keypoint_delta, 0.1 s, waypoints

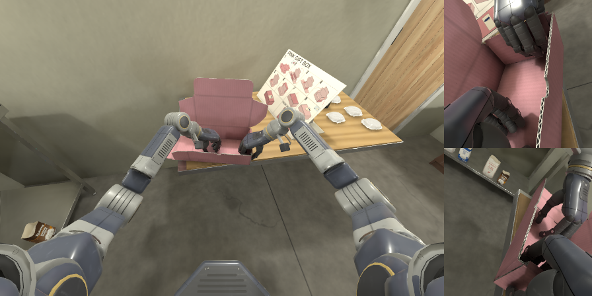R 121 565 443, -1 100 0, -100 -1 9, 14, tips 16 37 123, 21 66 125, 5 66 125, -13 65 121, -26 64 109. L -47 576 486, 0 100 0, -86 0 -51, 25, tips 15 -27 125, 21 -67 125, 4 -67 125, -12 -68 122, -28 -70 109. Base. Head 0 49. Camera 1365, 0 75 66, 100 0 0

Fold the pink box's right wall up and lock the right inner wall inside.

R493501504521497497504501504t499493500i500506500m500505499r500506500l500507500 L500513499504499502496499497t498499500i501499500m500501500r500500500l500500500 B500500500 E503500
